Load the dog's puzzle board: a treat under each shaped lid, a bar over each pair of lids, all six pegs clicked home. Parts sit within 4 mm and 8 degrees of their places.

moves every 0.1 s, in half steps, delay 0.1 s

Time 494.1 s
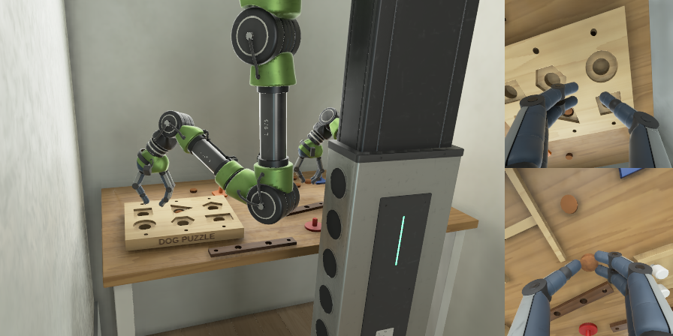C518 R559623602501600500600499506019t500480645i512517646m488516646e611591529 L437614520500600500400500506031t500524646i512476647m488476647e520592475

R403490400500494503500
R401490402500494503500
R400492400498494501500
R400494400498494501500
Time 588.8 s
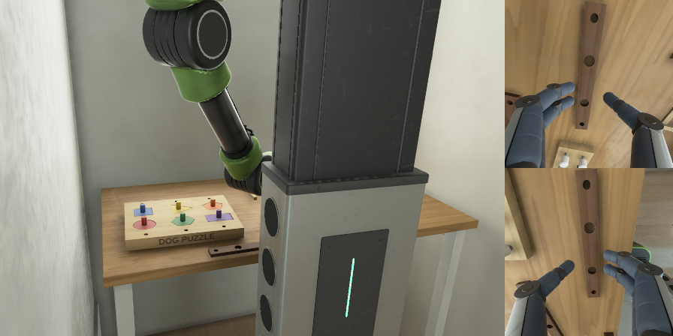C518 R604624547501600501540500408042t500470646i512529647m488529646e574592457 L545624563500600501446499584041t500530645i512471647m488471646e505577479

hold
hold
hold
hold
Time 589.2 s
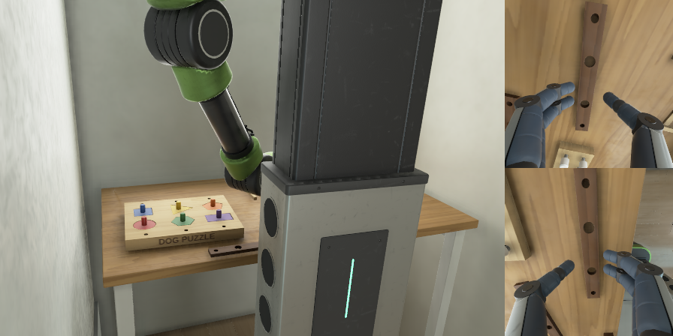C518 R605625549500600500539500408042t500470646i512529647m488529646e574592458 L546624565499600500446500584041t500530645i512471647m488471646e505577479

hold
hold
hold
hold
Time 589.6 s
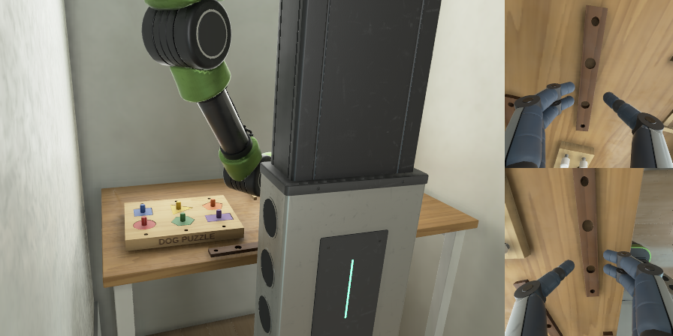C518 R604624548500600500540500408042t500470646i512529647m488529646e574592457 L545624564500600500446500584041t500530645i512471647m488471646e505577479

R499498498
hold
hold
hold
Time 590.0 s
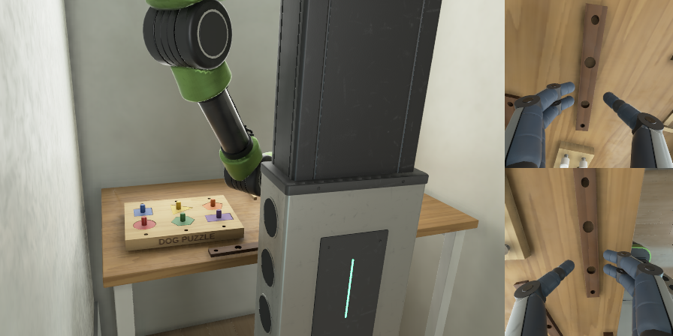C518 R605624548500600500539500408042t500470646i512529647m488529646e574592457 L545624564500600500446500584041t500530645i512471647m488471646e505577479

R499496498 L499496498
R499486498e501488502 L499486498e501486502
R499470498e501472502 L499470498e501470502
R499450498e501456502 L499450498e501454502
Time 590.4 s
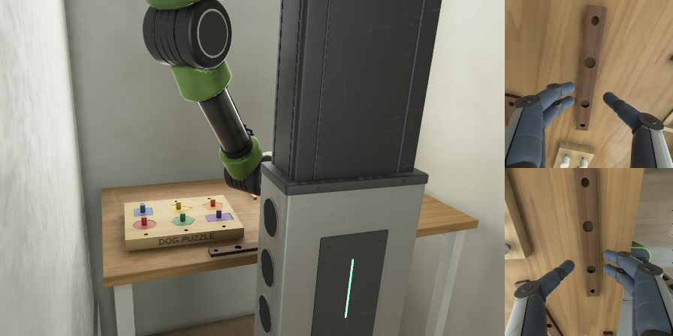C518 R605622548500600500539500408042t500470646i512529647m488529646e574590458 L545622564500600500446500584041t500530645i512471647m488471646e505575479

R500436497e502448503 L499436498e501446502
R500434497e502446503 L499434496e501444502
R500436497e502446503 L500436497e501444502
R498444497e501446502 L500444497e501444502
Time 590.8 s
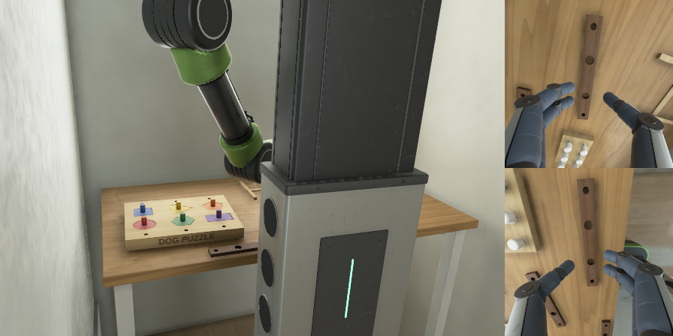C518 R605612548500600500539500408042t500470646i512529647m488529646e574582458 L545612564500600500446500584041t500530645i512471647m488471646e505567479

R498444497e501446502 L499444498e501444502
R498446497e500446500 L499446498e500444500
R499448498e500446500 L498448497e500444500
R499458498e499446498 L498458497e500446500
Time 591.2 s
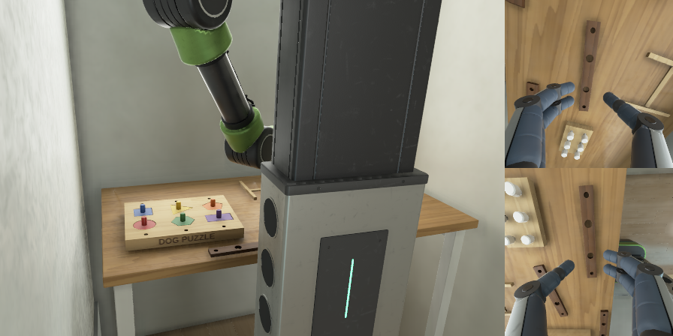C518 R605604548500600500539500408042t500470646i512529647m488529646e574573458 L545603564500600500446500584041t500530645i512471647m488471646e505558479

R499474498
hold
hold
L499496498
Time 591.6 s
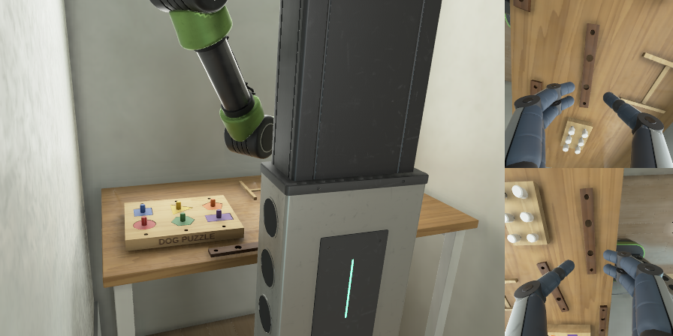C518 R605601548500600500540500408042t500470646i512529647m488529646e574568458 L545601564500600500446500584041t500530645i512471647m488471646e505553479

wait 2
L500500497
L502506496
L503516498
L503528498500502500500
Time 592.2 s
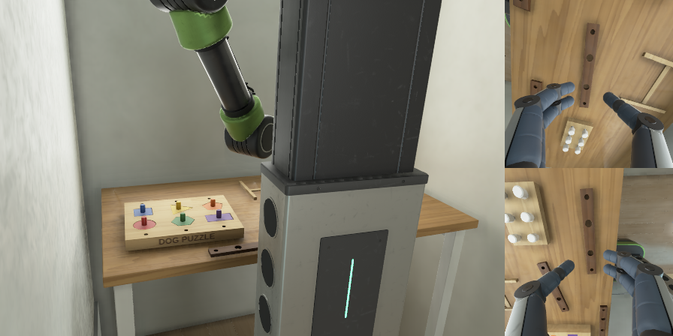C518 R605601548500600500539500408042t500470646i512529647m488529646e574568458 L546601564500600500446500584041t500530645i512471647m488471646e505553479

L503546498
L503566498
L502582496
L502590496
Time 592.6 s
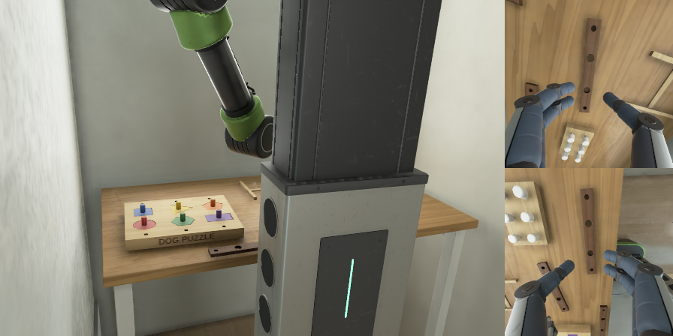C518 R605601548500600500539500408042t500470646i512529647m488529646e574568458 L546609564499600500447500585041t500530645i512471647m488471646e506553479

L500582497
L500566497
L498546497
L498530497
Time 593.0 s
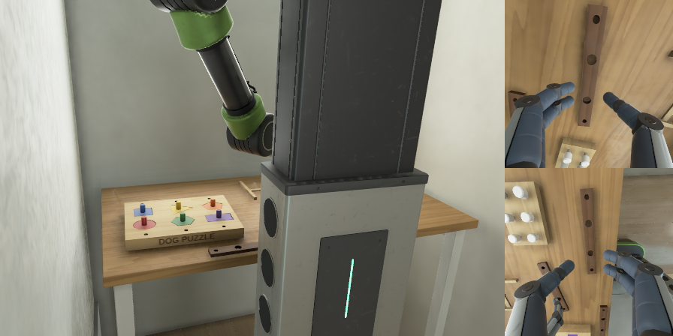C518 R605601548500600500539500408042t500470646i512529647m488529646e574568458 L547622564499600500447500585041t500530645i512471647m488471646e506552480

L498516497
L499508498
L499504498
hold
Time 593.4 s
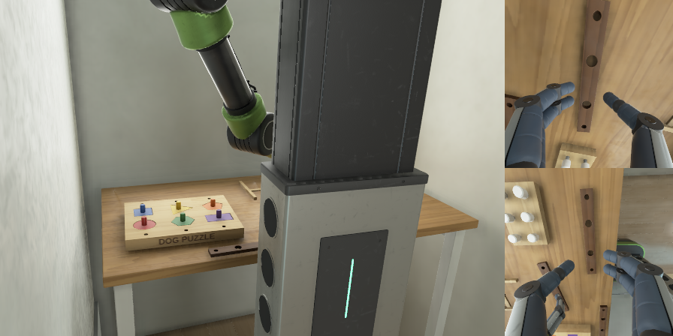C518 R605600548500600500539500408042t500470646i512529647m488529646e574568458 L547626564500600500447500585041t500530645i512471647m488471646e507552480

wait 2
L500500497
L499504496500502497500
L498512497500504497500
L498522497
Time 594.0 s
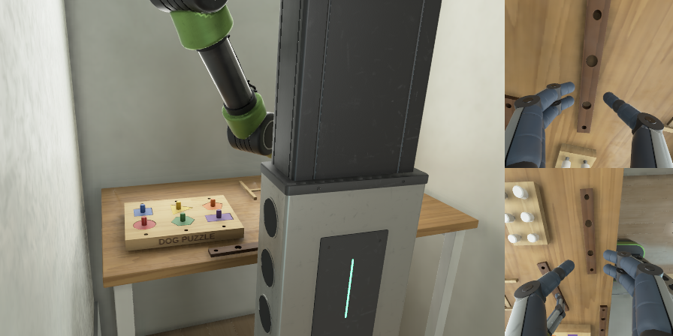C518 R605601548500600500539500408042t500470646i512529647m488529646e574568458 L547626564500600500447500585041t500530645i512471647m488471646e507552480

L499532498
L499536498502502499500
L499536498
L499528498
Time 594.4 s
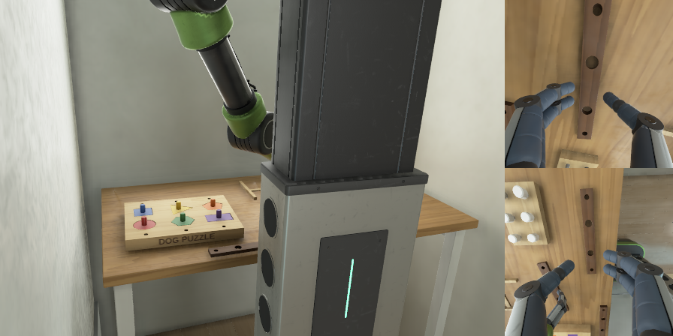C518 R605600548500600500539500408042t500470646i512529647m488529646e574568458 L547631564501600500449500586041t500530645i512471647m488471646e507552481

L499520498
L498512497
L498508497
hold
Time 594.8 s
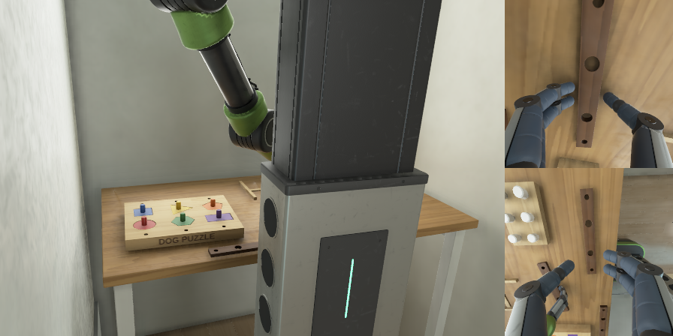C518 R605601548500600500539500408042t500470646i512529647m488529646e574568458 L547635564501600501449500586041t500530645i512471647m488471646e508551482

hold
hold
Lt500496500i500504500m500504500
R500504497 Lt500495500m500505500
R502512496 L498502497i500505500
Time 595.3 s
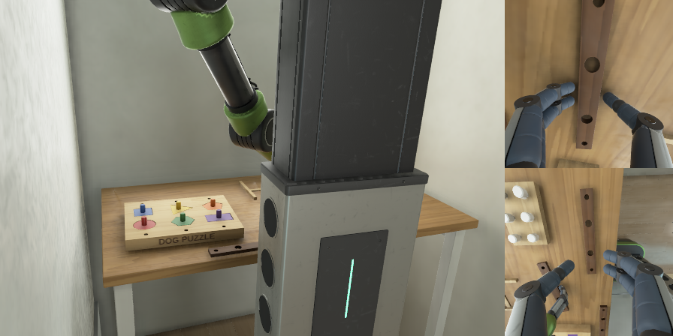C518 R605601548500600500539500408042t500470646i512529647m488529646e574568458 L547636564501600501449500586039t500528645i512472646m488472646e508551482

R504524495 Lt500495500i500505500m500505500
R504536495 Lt500495500i500504500m500505500
R504556495 Li500504500
R502574496500502500500 Lt500501500i500504500m500499500
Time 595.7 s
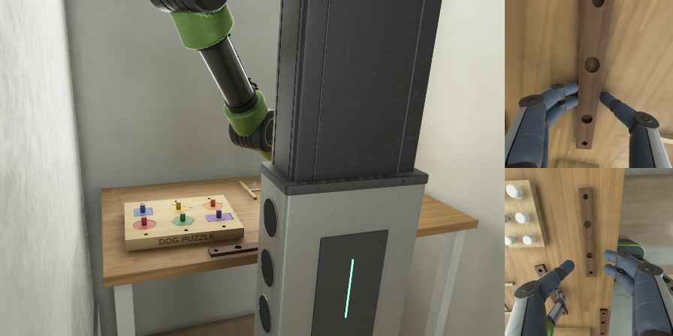C518 R606606548500600500539500408042t500470646i512529647m488529646e573568456 L546635564501600501449500586030t500524646i512477646m488477647e508551482

R500588497 Lt500499500i500501500m500501500
R500590497 Lt500495499i500503499m500504499
R500576497 L498494497t500491497i500505498m500507498
R499556498 L498486497
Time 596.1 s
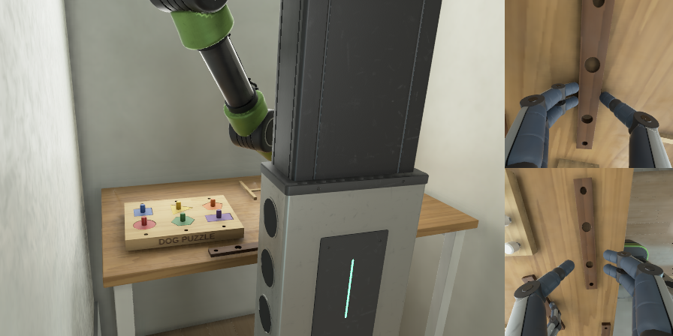C518 R606619548500600500539500408042t500470646i512529647m488529646e573568455 L546636564501600501449500586029t500524646i512477646m488478647e508551482

R498536497 L496470495500498500500i500505499
R498522497 L491456494500496500500t500493498
R499514496 L474436489500490500500
L454424482500482500500
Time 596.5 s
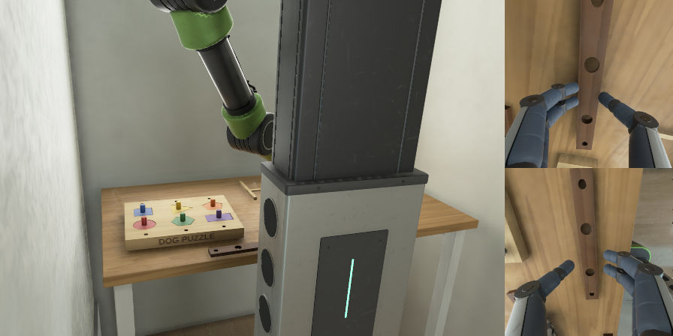C518 R606625548500600500539500408042t500470646i512529647m488529646e572568455 L546631564501600501448500585028t500522645i512477646m488478646e506552480

R499504498 L427422472499470498500
L406428465499462498500
L392442459498456501500
L385454456498452501500
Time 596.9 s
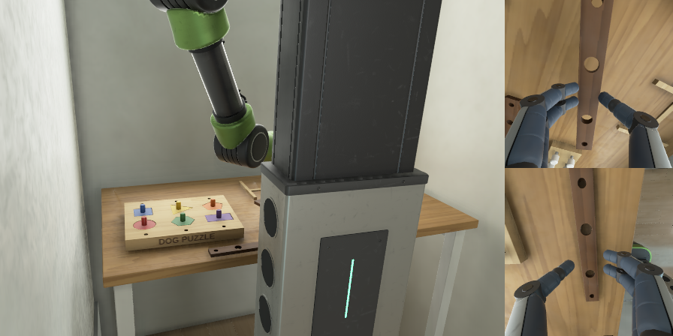C518 R606626548500600500539500408042t500470646i512529647m488529646e572568455 L534619560502600501435500576028t500522645i512477646m488478646e499558474

R500498497 L385466456498452501500
L383474457498450501500
L383480457498452501500
L382484456498452501500
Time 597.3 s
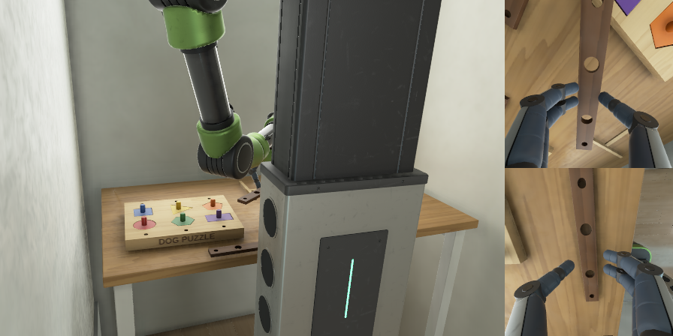C518 R606626547500600500539500408042t500470646i512529647m488529646e572568455 L516613553501600501417501556028t500522645i512477646m488478646e491563467

L382488456498452501500
L382490456498450501500
L383492457498452501500
L383494457500452503500
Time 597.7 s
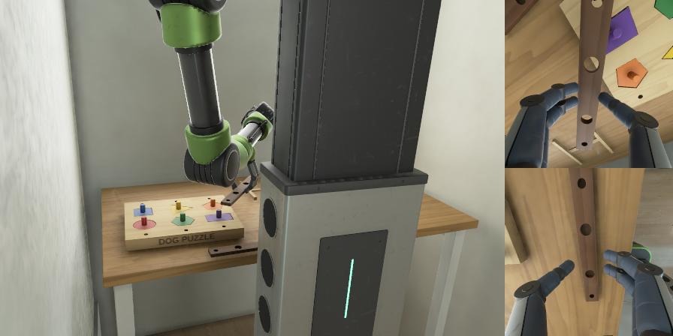C518 R606626547500600500539500408042t500470646i512529647m488529646e572568455 L497612546501600501405501531028t500522645i512477646m488478646e484566461

L385496456500452503500
L385498456500452503500
L385500456498452501500
L385502456498452501500
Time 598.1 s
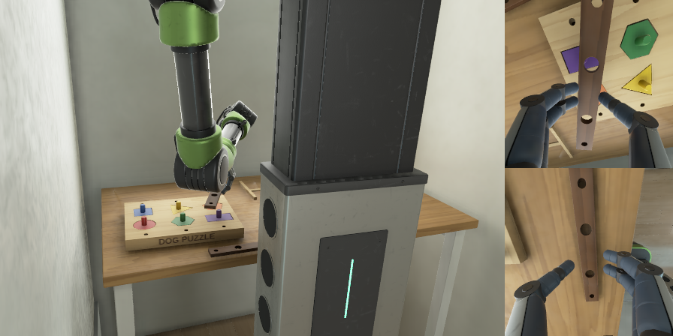C518 R606626547500600500539500408042t500470646i512529647m488529646e572568455 L478611540501600501400501504028t500522645i512477646m488478646e479567455

L389506458498454501500
R502498499 L396510461498456501500
L416516468501464502500
L439520476501474502500
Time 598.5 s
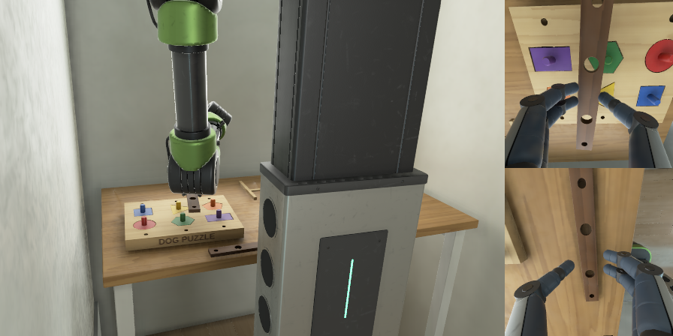C518 R606626547500600500539500408042t500470646i512529647m488529646e572568455 L460612534501600500402501479028t500522645i512477646m488478646e475568452

L466520485
L484518492
L495512496
L499508498
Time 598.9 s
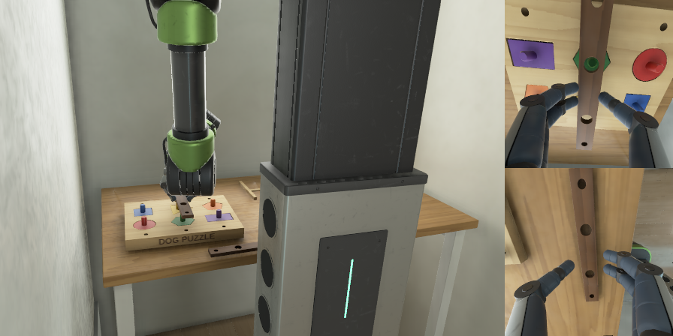C518 R606626548500600500539500408042t500470646i512529647m488529646e572568455 L454616531500600501404500471028t500522645i512477646m488478646e474568450

hold
hold
hold
R499500498 L500500497
R497506500500500503500 L499504498499502498500
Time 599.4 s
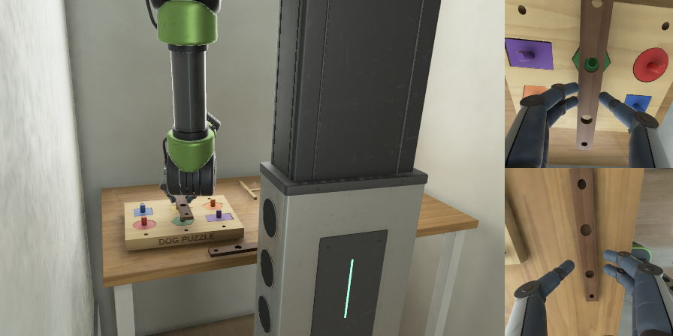C518 R606626548500600500539500408042t500470646i512529647m488529646e572568455 L454616531500600501404500471028t500522645i512477646m488478646e474568450

R497512500500502503500 L499510498
R497524500501502504500 L497518500499502498500
R497532500 L499526498
R499538498 L499532498
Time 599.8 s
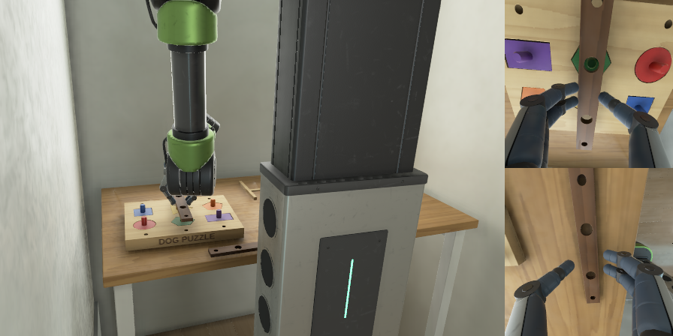C518 R606629548499600500538500408042t500470646i512529647m488529646e572568455 L454619532501600500404501471028t500522645i512477646m488478646e474568450

R499536498 L500534497
R500530497 L500532497
R500522497 L500528497
R500514497 L500520500
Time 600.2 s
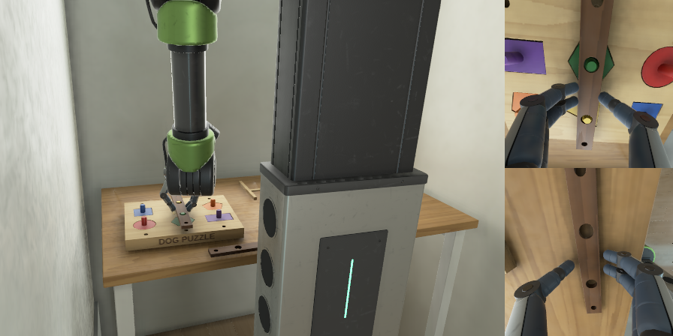C518 R605635548498600500538501407042t500470646i512529647m488529646e573568456 L454624531501600500404501472028t500522645i512477646m488478646e474568450

R499508498 L500512500
L500506500
hold
hold
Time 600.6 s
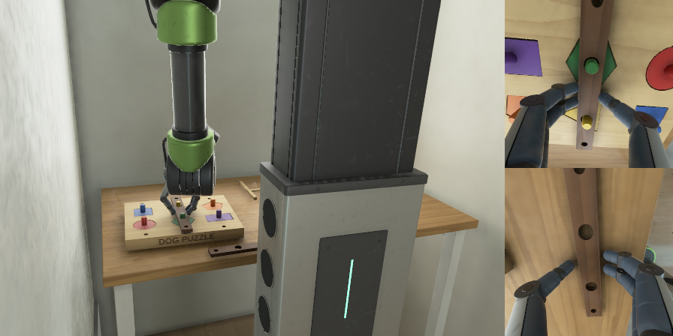C518 R605635548499600500538501407042t500470646i512529646m488529646e573568456 L454626532501600500404501472028t500522645i512477646m488478646e474568450

Ri500499500
hold
L500498497
Rt500505500i500495500m500495500 Lt500496499i500503499m500503499
R500502497 Lt500501500i500501500m500501500
Rt500505500 L500492497t500502500i500498500m500499500
Rt500505500i500496500m500495500 L502484499t500503500i500497500m500497500
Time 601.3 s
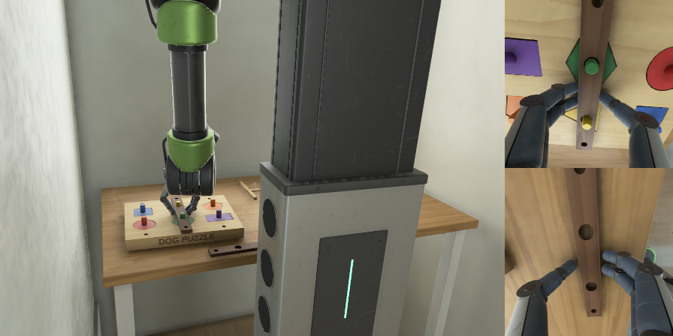C518 R605635548499600500538501407036t500474646i512527646m488525646e573568456 L454626532501600500404501472029t500524645i512477647m488477647e474568450

Rt500505500i500496500m500495500 L500472497t500503500i500496500m500496500
Rt500505500i500496500 L502458496500502500500m500496500
Rt500501500i500496500m500501500 L508444481500506500500t500502500
Ri500496501 L517432460500512500500t500502500
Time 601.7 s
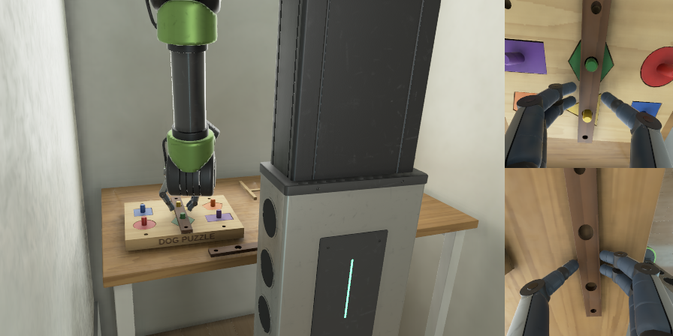C518 R605635548498600500538501407030t500477646i512524646m488523647e573568456 L454622531501600500404501472036t500527645i512473647m488474647e474568450

R500498497t500503499i500499500m500498499 L530434430500520500500
R500490497t500507498i500497499m500495499 L541450402501528502500
R497478500t500510497i500495498m500492498 L544472395498530501500
R493460500500498500500 L539494406498526501500
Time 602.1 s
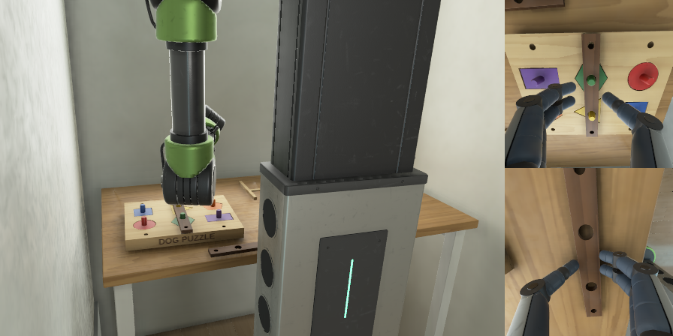C518 R606635548498600500538501407028t500478645i512523647m488523646e573568456 L459612520500600501401500483038t500528645i512473647m488473647e475569440

R478442504500492500500 L526508431500518500500
R454428512500482500500 L516516458500512500500
R424422519500470500500 L509514478
R398428524500462500500
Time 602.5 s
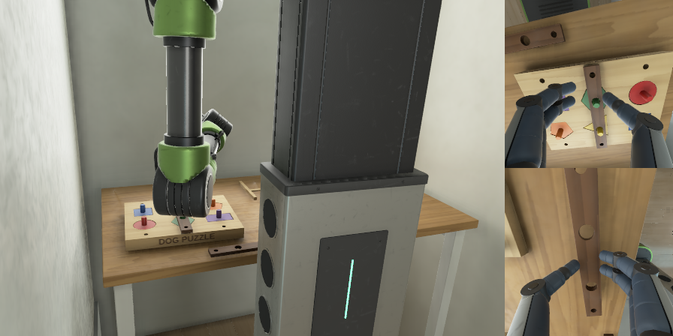C518 R601626549498600500543501410028t500478645i512523646m488523646e573568455 L463613510500600500400500494038t500528645i512473647m488473647e474569426

R378440524500456500500 L501504494
R367454522500452500500
R362464519501450502500 L500500497
R358472514500450503500
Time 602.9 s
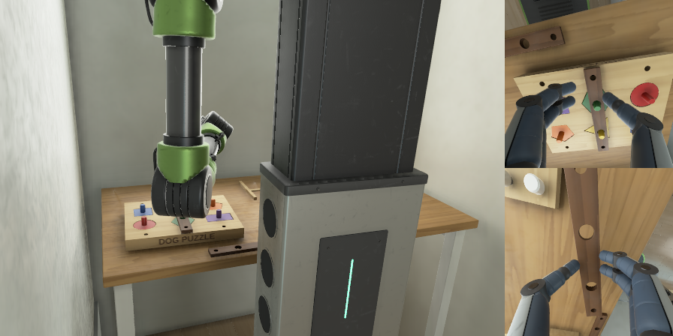C518 R582616553500600500564500423028t500478645i512523646m488523646e577568455 L463614509500600500400500495038t500528645i512473647m488473647e474569424

R356478511500450503500
R355482506500450503500
R354486502501450502500
R353488497500452503500
